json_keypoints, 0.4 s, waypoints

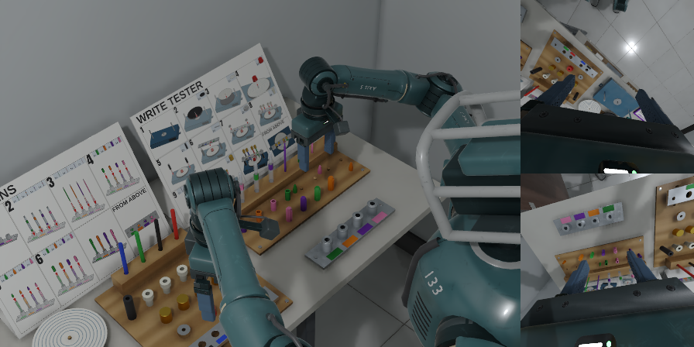R 398 -364 1092, 0 0 -100, 49 87 0, 69. L 452 110 1203, 0 0 -100, 0 100 0, 110. Base. Camera 144 819 2134, 23 -71 -67, -96 -27 -4
{"right": {"points": [398.0, -363.7, 1212.2, 376.2, -402.5, 1092.2, 420.1, -325.3, 1092.2]}, "left": {"points": [452.1, 109.9, 1323.2, 452.2, 174.9, 1203.2, 452.2, 44.9, 1203.2]}, "base": [0.0, 0.0, 0.000]}

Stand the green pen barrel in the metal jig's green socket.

{"right": {"points": [522.6, -418.0, 1154.1, 511.4, -439.2, 1034.1, 535.3, -397.8, 1034.1]}, "left": {"points": [452.7, 110.3, 1323.1, 452.7, 175.3, 1203.1, 452.7, 45.3, 1203.1]}}
